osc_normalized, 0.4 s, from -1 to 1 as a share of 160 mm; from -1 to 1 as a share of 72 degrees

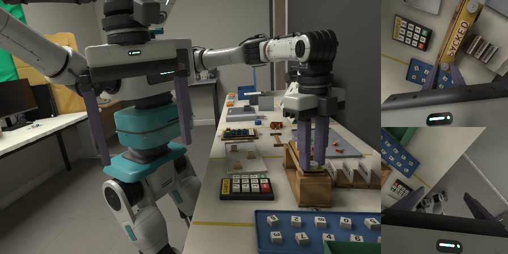R 385 -331 240, 0 -1 -100, -48 -88 1, 128. L 572 -11 108, 0 0 -100, 52 85 0, 34. Base. Camera 688 -568 378, -62 73 -29, 78 62 -12

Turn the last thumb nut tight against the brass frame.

[0.000, 0.000, 0.000, 0.000, 0.000, 0.000, -1.00, 0.002, 0.004, 0.168, 0.000, 0.000, 0.000, 0.47, 0.000, 0.000, 0.000]
